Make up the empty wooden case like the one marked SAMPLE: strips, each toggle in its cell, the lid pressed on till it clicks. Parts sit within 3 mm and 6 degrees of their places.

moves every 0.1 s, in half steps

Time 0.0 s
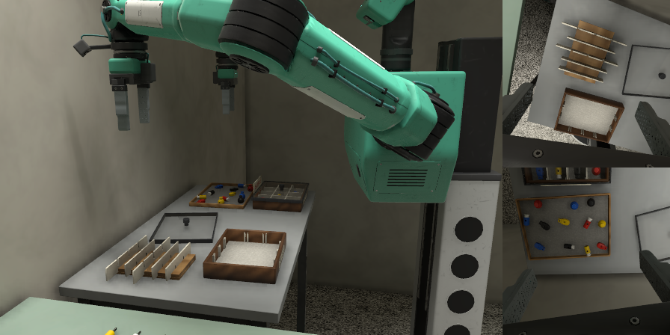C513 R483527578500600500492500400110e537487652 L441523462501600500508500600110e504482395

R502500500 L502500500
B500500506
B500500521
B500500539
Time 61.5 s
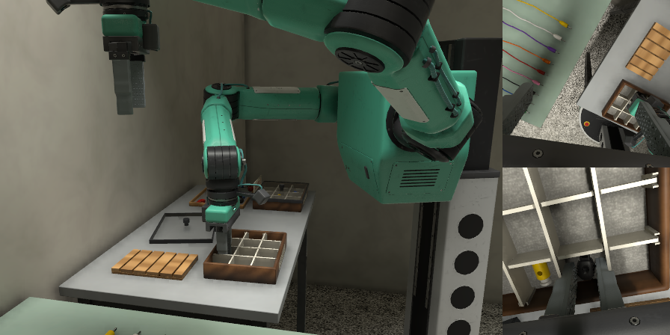C513 R485597465501600500478500402021e479518554 L454510410501600501491500600110e534481372

R502506502
R502504502
hold
R502500502500500502479
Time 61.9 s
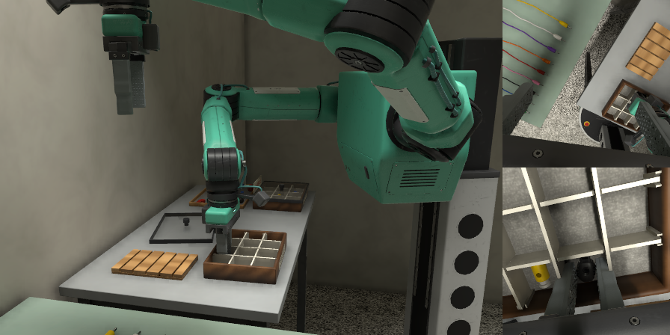C513 R485598465501600500478500402021e478518554 L454510410501600501491500600110e534482372

hold
R502500500500500500500
hold
R502498502
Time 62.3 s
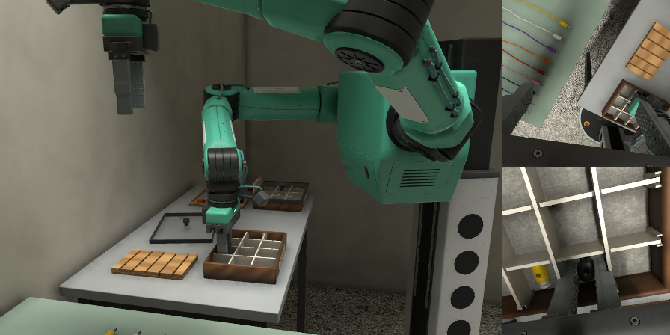C513 R485598465501600500478500402018e479518554 L454510410501600501491500600110e534482372

R502486502
R502470502
R502456500
R502454502500506500500
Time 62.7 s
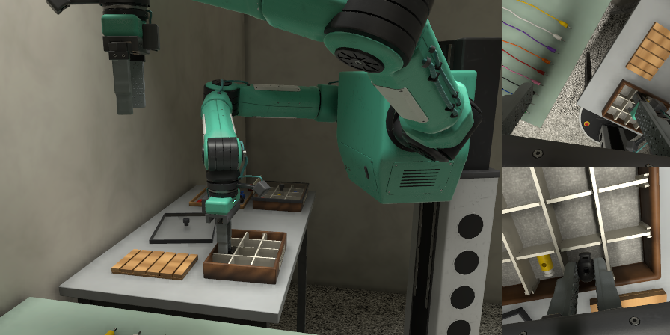C513 R485591465500600500477500403018e479515555 L454510410501600501491500600110e534481372

R502468502500538500500
R502484500500574500500
R504494500500590500500
R504498500500594500500
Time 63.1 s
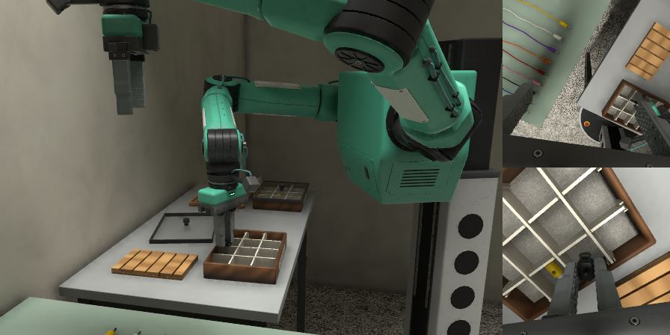C513 R485588465500600500432500427018e479512555 L454510410501600501491500600110e534482372

R504500502500594500500
R502500502500594500500e502486496
R502498500498594500500
R502498500500594502500
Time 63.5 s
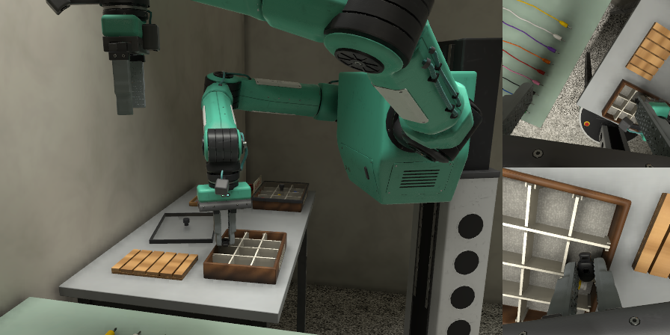C513 R485588464501600499401501488018e479510555 L454510410501600501491500600110e534482372

R504500502500594500500
R504500500500594500500
R502498500500594500500
R502498502500594502500
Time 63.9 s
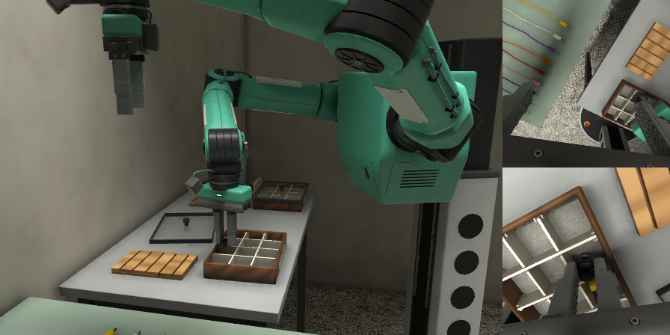C513 R486588464501600500416501554018e479508554 L454510410501600501491500600110e534482372

R504500502500594502500
R504500502500594500500
R504502500500594500500e502488496
R502502500500594500500
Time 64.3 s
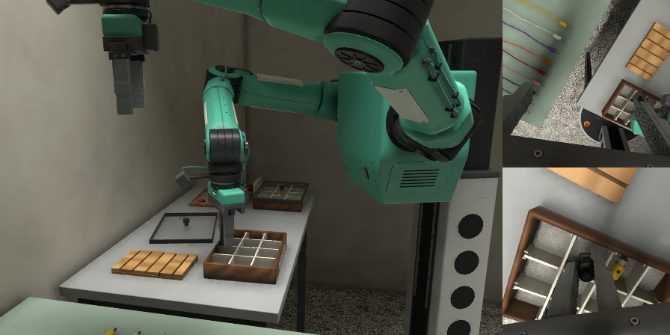C513 R486588464500600500470500595018e480505553 L454510410501600501491500600110e534482372

R504502500500594500500
R504502502500588500500e504484494
R502502502500556500500
hold
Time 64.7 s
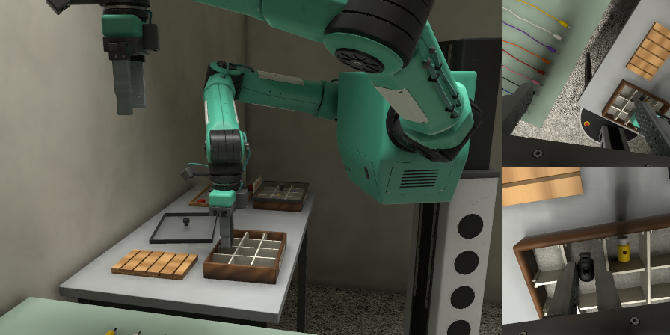C513 R486589464501600500519500598018e481503552 L454510410501600501491500600110e534482372

hold
hold
R504508502500494500500
R504518502500488500500
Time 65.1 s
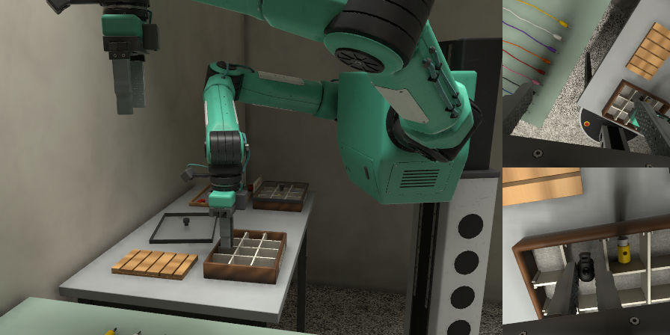C513 R486590464501600500517500599018e481503552 L454510410501600501491500600110e534482372

R502528502
R502532500
R502532500
R502526502
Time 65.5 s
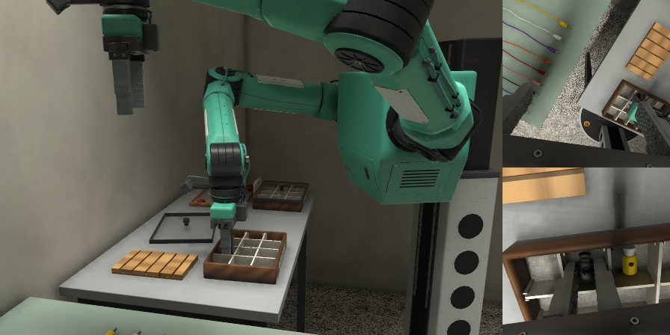C513 R486596464501600500514500599018e480507551 L454510410501600501491500600110e534482372

R502518502
R502512502
hold
R502502502500500500510
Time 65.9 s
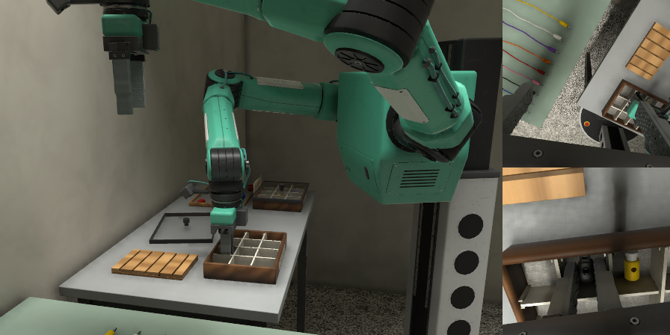C513 R486598464501600500514500599018e480508550 L454510410501600501491500600110e534482372

R502500502500500500503
R502498502
R502486500
R502470500
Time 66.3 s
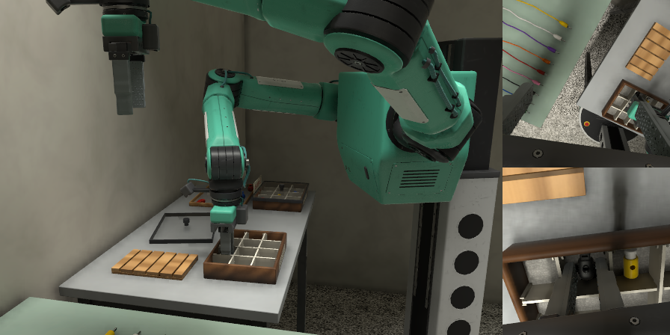C513 R486596464501600500514500599021e480508550 L454510410501600501491500600110e534482372

R502458502
R502454506
R498462524498508500500
R496474548498520500509
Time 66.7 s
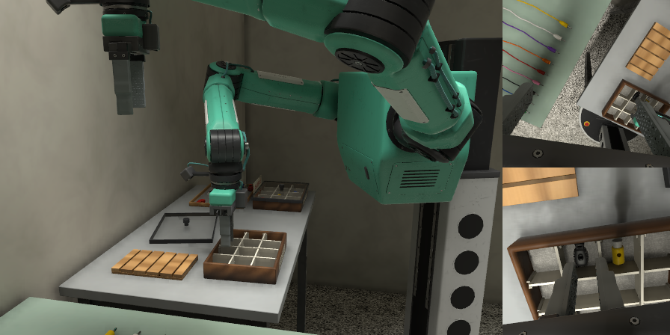C513 R486588467501600500518500598025e480503554 L454510410501600501491499600110e534482372

R494484576500532500500
R493488600500542500500
R491492618500548500500
R489492626500552500500e512470613
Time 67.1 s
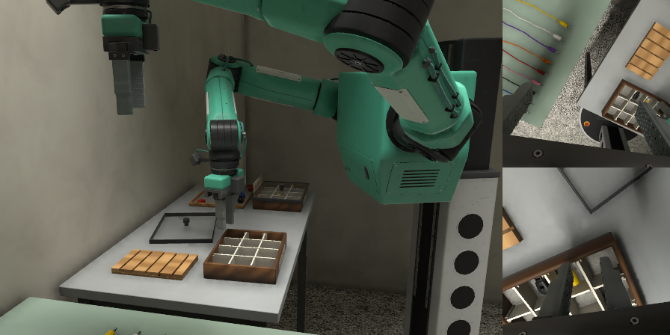C513 R484586489500600499548501588030e480497573 L454510410501600501491500600110e534482372

R488494629502554500500
R488494629502556500500
R488498629502556498500
R488498631500556498500
